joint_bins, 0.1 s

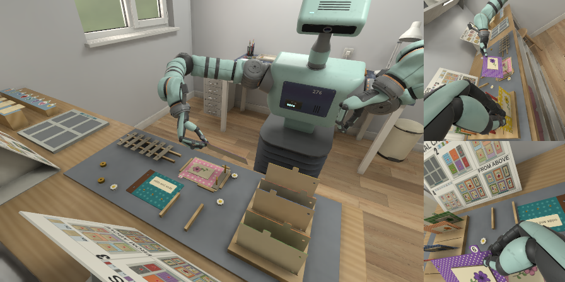R joints 72 89 -53 104 -72 57 -124, 548 -222 975, -15 91 -40, 79 -13 -60, 0, tips 13 35 104, 17 41 105, 3 42 105. L joints -5 134 47 127 148 -49 12, 383 126 1053, 0 0 -100, -54 84 0, 0, tips 12 -34 104, 18 -42 105, 4 -41 105. Torso joints 152. Base. Camera 979 37 1345, -72 -38 -58, -48 88 2

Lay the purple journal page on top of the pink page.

133 126 124 117 126 147 125 1 128 128 128 128 128 128 128 128 128 128 128 128 128 128 128 128 0 128 128 128 128 128 128 128 128 128 128 128 128 128
